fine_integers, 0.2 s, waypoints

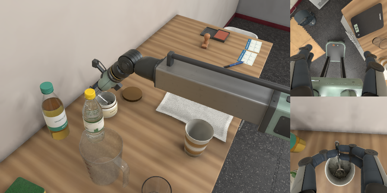R 573 -826 82, 42 -46 -79, -72 -70 2, 2, tips 0 -11 130, 12 8 131, -12 8 131. L 541 -53 325, 0 0 -100, 0 -100 0, 126, tips 0 75 145, 12 -74 147, -12 -74 147. Camera 669 -140 712, -29 -66 -69, -93 36 5
57305,-82580,8211,25216,-10554,8570,202,0,-1119,12958,1152,794,13058,-1151,792,13076,54123,-5305,32502,-31398,-1,-2,12610,0,7516,14543,1152,-7410,14652,-1151,-7410,14652

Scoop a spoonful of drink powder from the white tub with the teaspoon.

56794,-82143,8248,25487,-10412,8679,0,0,-827,12771,1152,551,12950,-1151,688,12903,54081,-5291,32524,-31399,-1,-9,12610,0,7516,14543,1152,-7410,14652,-1151,-7410,14652
